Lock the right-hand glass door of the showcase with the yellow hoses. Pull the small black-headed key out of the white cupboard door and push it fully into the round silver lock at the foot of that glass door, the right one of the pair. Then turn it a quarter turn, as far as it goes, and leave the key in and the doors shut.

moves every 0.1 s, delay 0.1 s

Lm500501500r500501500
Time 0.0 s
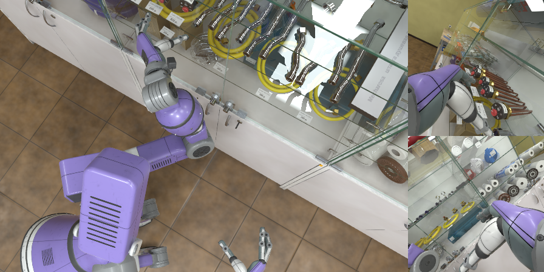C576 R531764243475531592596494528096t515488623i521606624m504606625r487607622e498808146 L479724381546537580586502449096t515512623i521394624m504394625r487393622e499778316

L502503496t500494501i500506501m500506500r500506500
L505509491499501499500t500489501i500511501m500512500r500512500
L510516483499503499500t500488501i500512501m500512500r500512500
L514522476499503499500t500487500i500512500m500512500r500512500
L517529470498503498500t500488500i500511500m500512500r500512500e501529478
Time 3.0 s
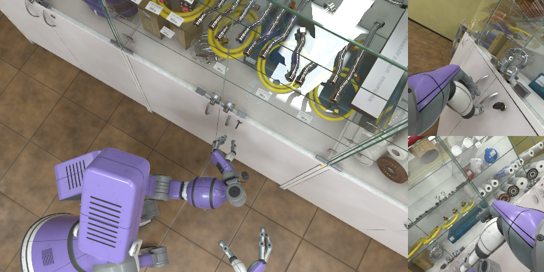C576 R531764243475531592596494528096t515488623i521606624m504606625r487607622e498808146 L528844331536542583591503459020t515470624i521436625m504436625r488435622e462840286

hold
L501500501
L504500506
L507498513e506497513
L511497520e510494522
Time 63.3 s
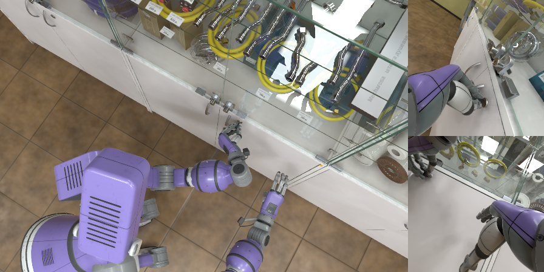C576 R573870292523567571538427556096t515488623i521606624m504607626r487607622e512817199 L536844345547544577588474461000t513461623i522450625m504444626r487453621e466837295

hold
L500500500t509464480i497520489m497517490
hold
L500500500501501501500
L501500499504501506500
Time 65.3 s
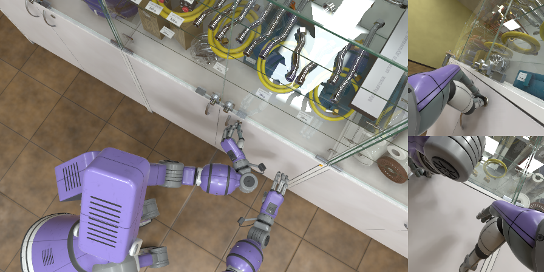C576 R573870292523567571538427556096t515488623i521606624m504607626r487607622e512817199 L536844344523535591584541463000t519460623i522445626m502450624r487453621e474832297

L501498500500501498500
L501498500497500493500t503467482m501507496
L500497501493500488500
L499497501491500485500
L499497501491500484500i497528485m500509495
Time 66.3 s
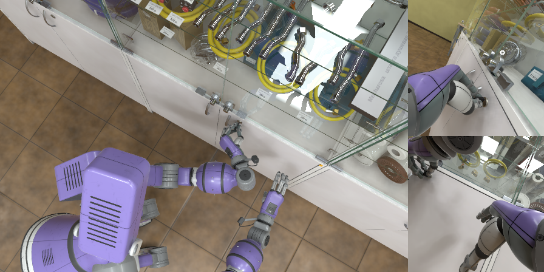C576 R573870292523567571538427556096t515488623i521606624m504607626r487607622e512817199 L536844345536542583591504459000t516460623i521447626m502446625r487453621e470835296

L506500496i498526486m503513493
L507500496t506469483
L507500496
L507499496t505471484i497529485m501516492
hold
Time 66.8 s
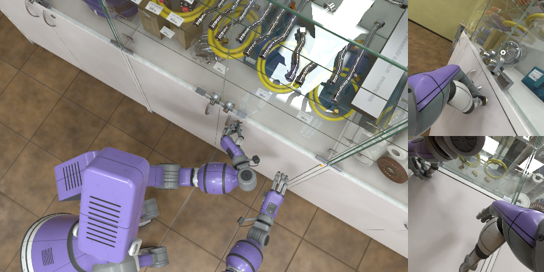C576 R573870292523567571538427556096t515488623i521606624m504607626r487607622e512817199 L537844344535542584591504460000t516457623i521444627m505443626r487453621e471834295

Lt504469482i497527487m498515493
hold
hold
L504500497
L501500498i497528486m503517491
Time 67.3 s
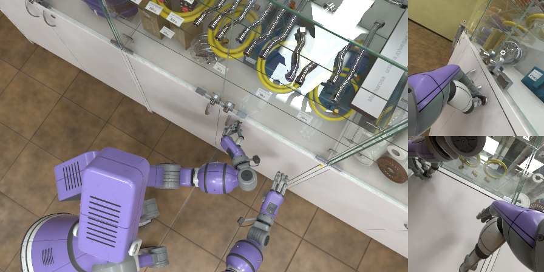C576 R573870292523567571538427556096t515488623i521606624m504607626r487607622e512817199 L537844344535542584592503460000t515457622i522444627m502443627r487453621e471834295

L499500500
L497499501
L495499502m496513493
L494500503t504467480i498525487m495511494
L492500504
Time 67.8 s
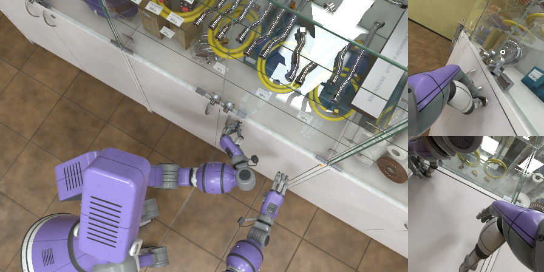C576 R573870292523567571538427556096t515488623i521606624m504607626r487607622e512817199 L536844345537542583591503458000t515460623i521447626m506446626r487453621e469835296

L491500505i498522489m500511495
hold
hold
hold
L496501502
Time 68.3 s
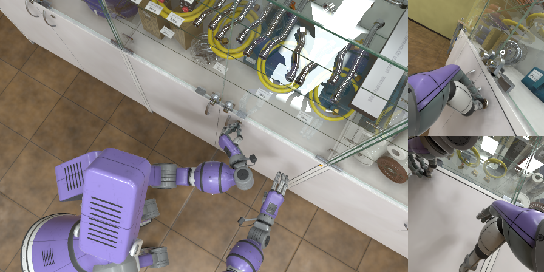C576 R573870292523567571538427556096t515488623i521606624m504607626r487607622e512817199 L535844345538542582590502457000t514464624i521450625m503449625r487453621e468836296

L499501501
L501501500
L502501499
L502501501t506461478
L503501503
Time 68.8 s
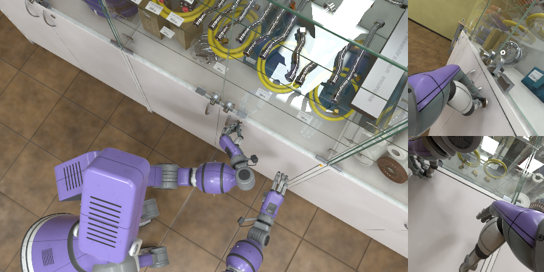C576 R573870292523567571538427556096t515488623i521606624m504607626r487607622e512817199 L536844345537542583591503459000t514461623i522448626m503447625r487453621e469835296

L503501504
L504501506t505464479m502511494
L504501507
L504501508
hold
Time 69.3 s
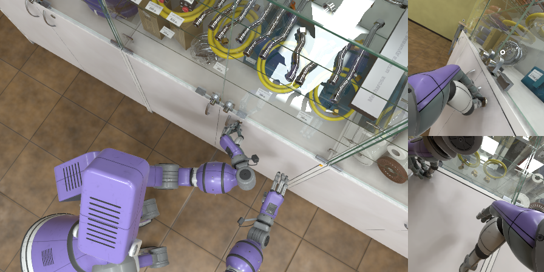C576 R573870292523567571538427556096t515488623i521606624m504607626r487607622e512817199 L537844345536542583591503459000t514459622i522447626m505446625r487453621e470835296

L504501508t506466481i497524487
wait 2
R496501508 L502501505t503482493i499513495m500506497
R491501515 L501501503t501500500i501500500m500501500
R485501524 L500501501t500501500i500499500m500499500r500499500
R481500529 L499501499t500501500i499499500m500499500r500498500
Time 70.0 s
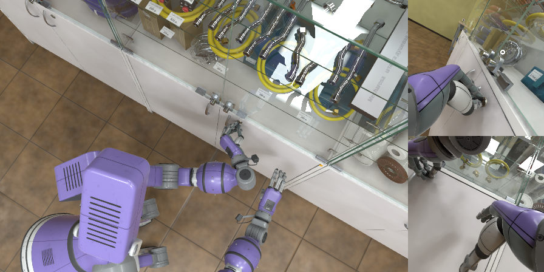C576 R570870297523567571538427556096t515488623i521606624m504607626r487607622e511819201 L537844345537542583591503459002t514462623i522445626m505444626r487453621e470835295

R478500533 Lt500501500i499498500m500498500r500497500
R478500532 Lt500502500i500498500m500497500r500496500
R477500534 Lt500503499i500497499m500496499r500496500
R479500533 L499500500
R487500529 Lt500502501i500496500r500493500
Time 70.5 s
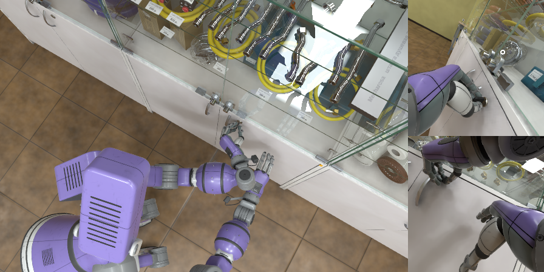C576 R559870313523567571538427556096t515488623i521606624m504607626r487607622e506823208 L536844345537542583591503458008t514464623i522442626m505441625r487448621e470835295

R494499525 L500500499t501501501i500497500m499499500r500492500
R501500518 L499500498t501501501i499499500m499500500
R503500513 L498500497t501501501
R504500509
R504500507 L500500498
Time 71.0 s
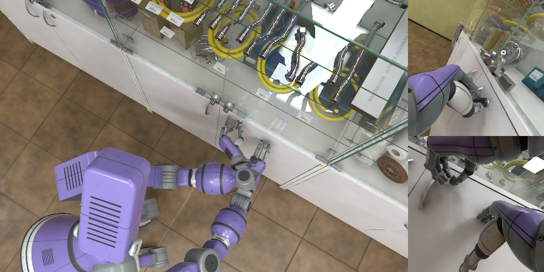C576 R558870324523567571538427556096t515488623i521606624m504606625r487607622e503820223 L536844344536542583591503458012t515467624i521440625m504440625r487440621e469835295

Rm500501500
hold
Rm499504499r499503499
Rm499505499r499504499
Rm499506499r498505499
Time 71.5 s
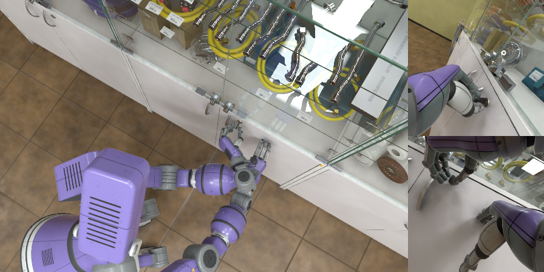C576 R558870325524566572538426555096t515488623i521606624m505603625r488604622e502820225 L536844343537542583591503458012t515467624i521440625m504440625r487440621e469835295

Lt500498500i500502500m500502500r500502500
Rm498507500r498505499 Lt500495500i500505500m500504500r500505500
Rr498505499 Li500505500m500504500
Rm498507499r498506499 Lt500495500i500506500m500505500r500505500
Rm498508499r498506499 Lt500499500i500506500m500505500r500505500
Li500503500m499500500r500505500
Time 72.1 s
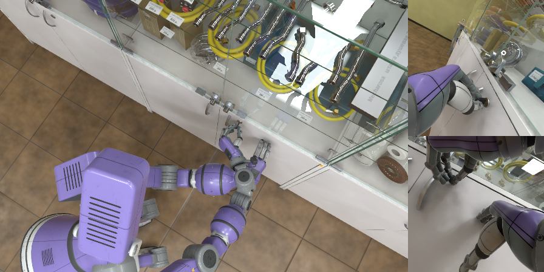C576 R558870324524565572538426555096t515488623i521606624m505604626r488605622e502820225 L536844343537542583591503458003t515463625i521445626m504444625r487445621e469835295

Rm498508499r498506498 Lt502485495i500507497m500503498
Rm498508499r497506498 L501501501t504471486i499515492m501507495
Rm498509499r497507498 Lt506462478i498521488m501511494
Lt505464479
Lt505464480i498522488m500512494r500501500
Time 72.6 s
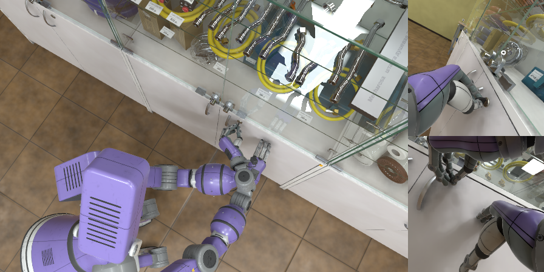C576 R558870324524565572537426555096t515488623i521606624m504605625r488606622e502820225 L536844343537542583591503458000t515460624i522447625m504445625r487450621e469835295

Rm498510498 Lt505465480
Rr497507498
L500501500
Rm497510498 L505501497
Rr497507498 L510501494e509493502
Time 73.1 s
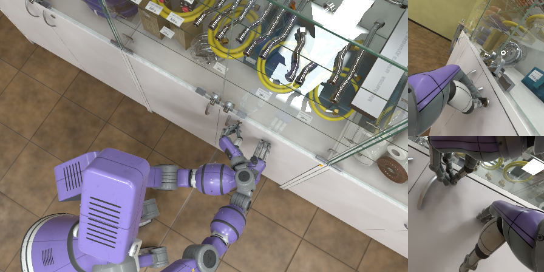C576 R558870324524566571537426555096t515488623i521606624m504605625r488606622e502820225 L536844343536542583591503459000t514459623i520446625m503445625r487450621e470835294

L510501494e508493503
Rm498511498 L506501496t505470483i499528486m503517491
Rr498508497 L496501502t506469481i499527487m503515493
L486500508
L485500509t506467480i498524488
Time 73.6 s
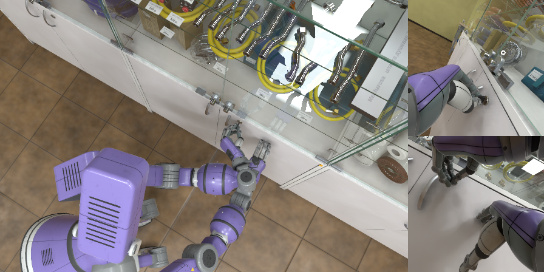C576 R558870324524565571537426555096t515488623i521606624m504605625r487606622e501820225 L536844343536542583591503459000t515457623i521444626m507442626r487451621e470834296

Rm498511498 L490501506
L502501500
Rr498507498 L513501494
Rm497511498 L514501493
Lt505467482i497525487m499515493
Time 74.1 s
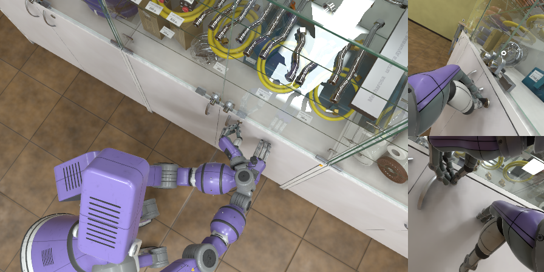C576 R558870324524566571538426555096t515488623i521606624m504606625r487607621e501820226 L536844343536542583591503459000t515459623i522446625m506444625r487451621e470834296

L498500503t504471484i496528486
L487501509
Rm498512498r499506498 L486501510i498528486m502517491
Rr499506498 L491502507t506463480i498522488m502512493
L504502501t507459478i498517491m500507496e506496502
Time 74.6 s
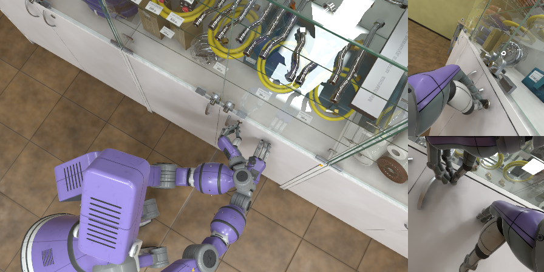C576 R558870324524566572538426555096t515488623i521606624m504606625r487607621e501820225 L534843344538542582590502457000t513465625i521452623m506450623r487451621e467836297

L515503494
L515502494i498519489m499508495
L510502497t505467482i497526486m500515492
L498502504t506468480i497526487m501515493
L488502510
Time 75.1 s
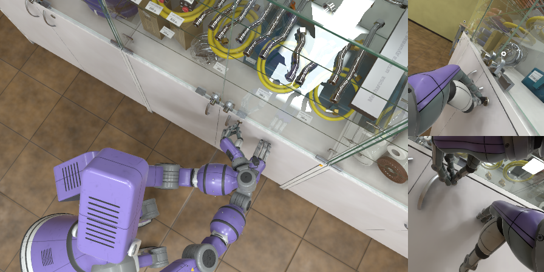C576 R558870324524566571538426556096t515488623i521606624m504606625r487607621e502820225 L536843342535542584592503460000t514456622i522443626m503441626r487451621e471834296

Rr500505498 L487502511t507466479i498523488m503512494
Rm497512498 L491502509t507463479i499518491m500508496
Rr499505499 L503503502i499518490m499508496
Rm496512498 L514503495
L514503495t507463480i499521489m500510495
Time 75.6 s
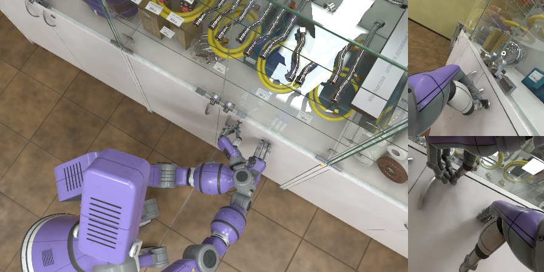C576 R558870324524566571538426556096t515488623i521606624m504606626r487608621e502820225 L535843343537542583591503459000t514460623i520447625m504445625r487451621e470834296

Rr500504499 L509503497t506468483i499527486m502515492
Rm497513497 L498503504t507468481i499526487m502515493
L487502510
R502499504r501504499 L487501511t506466479i498524488m498513494e485508511
L491502509
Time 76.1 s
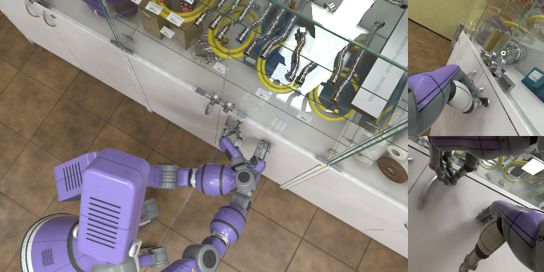C576 R558870324524565572538426555096t515488623i521606624m504606626r487608622e502820225 L535843343537542583591503458000t514460624i521447625m505446625r487451621e468836296

L503503502
R502499504 L514503496
L514502495t506462479i498520489m501509495
Rm496513496r500503498 L510502498t506468483i498526487m501515493
R502499504 L498502505t506468481i498526488m501515494
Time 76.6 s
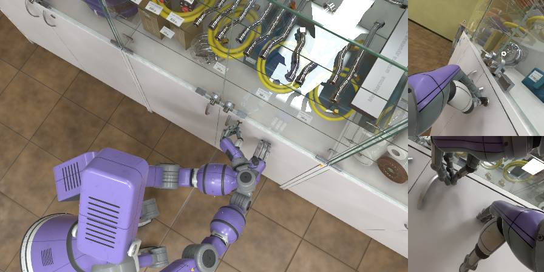C576 R558870324525566571538426555096t515488623i521606624m504606626r487608622e502820225 L536843342535542584592504460000t514456622i522443626m504441626r487451621e471834295

L488502511
L487503511t507466480i498523489m502512495
Rr500503500 L492503509i499521489m501510495
Rm497513497r500502500 L503503503
L514503497
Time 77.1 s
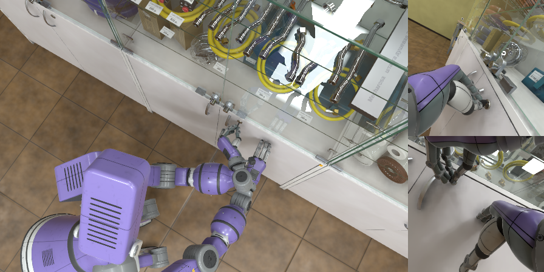C576 R558870324524566571538426555096t515488623i521606624m503606625r488608621e502820225 L534843343538542582590502457000t514463624i521450624m503449624r487451621e467836297

Rm498513498 L515503496
L510502499
Rm499513498 L499502505e494503507
Rm500513498 L488503511
Rr500502500 L492503509
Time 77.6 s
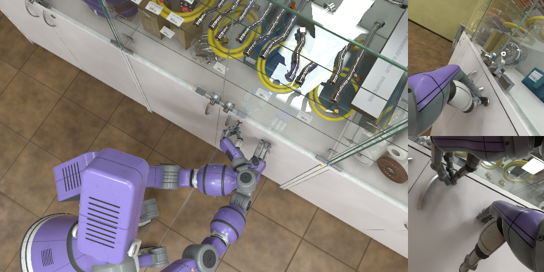C576 R558870324524566571538426555096t515488623i521606624m503606625r488607621e502820225 L536843342536542583591503459000t514457623i521444626m503443625r487451621e470835296

Rm499514498 L501503505
L503503503
hold
Rr500501500
Rm499514497
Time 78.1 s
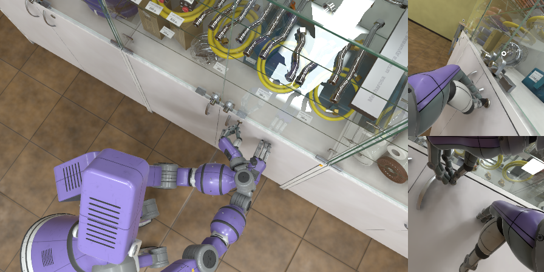C576 R558870324525565571538426555096t515488623i521606624m504606626r488607622e502820225 L535843343536542583591503459000t514460624i521447625m503446624r487451621e469835296

Lt504471486i499519491m501508496
Lt501488496i499507497m501503499
Rr499501499 L501503503t500501500i501500500m500499500
L501503502i501499500m500499500r500498500
Rm500514497 Lt500501500i501498500m500499500r500497500
Lt500502500i500498500m500498500r500497500
Lt500504500i500496500m500496500r500496500
Lm499496500
